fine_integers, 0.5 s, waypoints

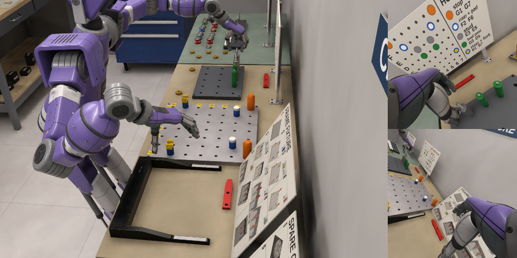R 388 -383 243, 14 10 -98, 81 56 17, 96, tips 15 -12 123, 21 106 124, 4 106 125, -13 107 122. L 501 515 136, 0 0 -100, -100 0 0, 38, tips 15 -20 124, 24 -74 126, 6 -74 126, -10 -40 66. Base. Camera 626 -1335 924, -15 82 -55, 99 15 -6
38772,-38298,24341,14141,27040,2361,9600,1501,-1214,12303,2109,10576,12420,396,10642,12529,-1254,10683,12158,50083,51463,13635,22175,-22237,88,3842,1498,-2023,12442,2389,-7351,12582,629,-7380,12561,-990,-4010,6591,0,0,0

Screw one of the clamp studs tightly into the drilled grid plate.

38781,-38320,24330,14143,27044,2356,9600,1492,-1200,12307,2113,10562,12425,393,10631,12533,-1256,10665,12164,49999,51913,9542,22201,-22254,32,3841,1517,-1954,12443,2387,-7356,12579,625,-7421,12555,-992,-4042,6570,-14,12,0
